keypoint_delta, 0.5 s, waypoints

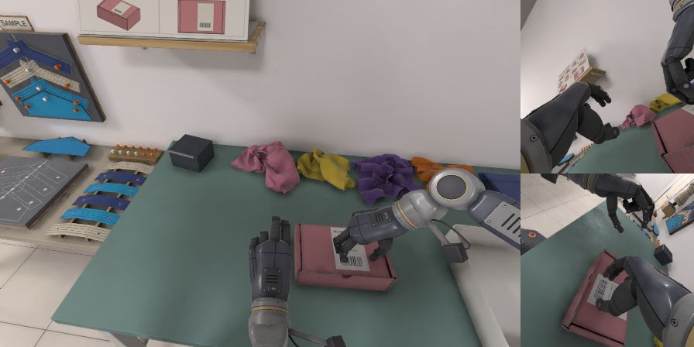R 220 520 302, 1 100 0, -99 1 10, 47, tips 15 17 124, 24 78 125, 6 79 126, -10 40 66, -21 39 60. L 38 463 306, 5 50 86, -3 87 -50, 52, tips 15 -13 125, 24 -80 125, 6 -81 126, -10 -40 66, -21 -39 59. Base. Head 8 42. Camera 1421, 0 67 74, 100 0 0

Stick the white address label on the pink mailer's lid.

R605450490526500497473500502t500486500i500513500m500512500r500500500l500500500 L463484503501504497501495502t500503500i500498500m500498500r500500500l500500500 B500500500 E500500
